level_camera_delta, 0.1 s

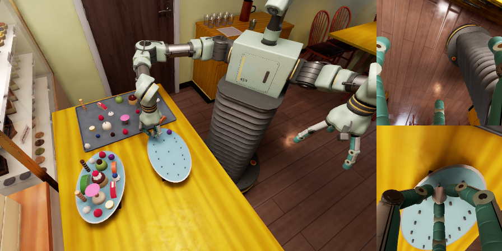R -135 663 555, 0 100 0, 96 0 26, 21, tips 0 -18 146, 16 9 146, -17 9 146. L 450 454 353, 0 100 0, -98 0 18, 142, tips 0 82 147, 71 -41 147, -71 -41 147. Base. Camera 766, 3 74 67, 100 -4 0

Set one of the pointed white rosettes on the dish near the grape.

R499505500500503502485t500506497i492496496m507496496 L500500499 B500500500
